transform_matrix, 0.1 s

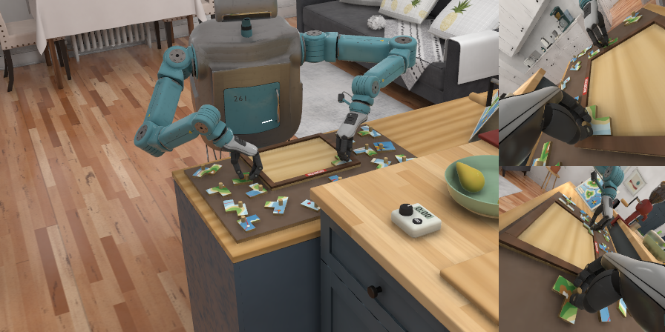R 544 -101 36, 0 0 -100, 17 98 0, 14, tips 16 32 124, 24 61 126, 6 61 125. L 532 218 43, 3 -1 -100, -71 70 -3, 5, tips 15 -36 124, 24 -56 125, 7 -56 125. Base. Camera 2191 -370 968, -87 15 -48, 20 98 -6
right matrix: -0.985 0.175 0.002 0.544 0.175 0.985 -0.004 -0.101 -0.003 -0.004 -1.000 0.036; gripper: 0.014; thumb: 0.016 0.032 0.124; index: 0.024 0.061 0.126; middle: 0.006 0.061 0.125
left matrix: -0.700 -0.714 0.034 0.532 -0.714 0.700 -0.010 0.218 -0.016 -0.031 -0.999 0.043; gripper: 0.005; thumb: 0.015 -0.036 0.124; index: 0.024 -0.056 0.125; middle: 0.007 -0.056 0.125
base: 0.000 0.000 0.000

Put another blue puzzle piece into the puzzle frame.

right matrix: -0.985 0.175 0.003 0.544 0.175 0.985 -0.004 -0.101 -0.004 -0.003 -1.000 0.036; gripper: 0.005; thumb: 0.016 0.037 0.124; index: 0.024 0.056 0.126; middle: 0.006 0.056 0.125
left matrix: -0.699 -0.714 0.032 0.532 -0.715 0.699 -0.009 0.218 -0.016 -0.029 -0.999 0.042; gripper: 0.008; thumb: 0.015 -0.034 0.124; index: 0.024 -0.057 0.125; middle: 0.007 -0.058 0.125
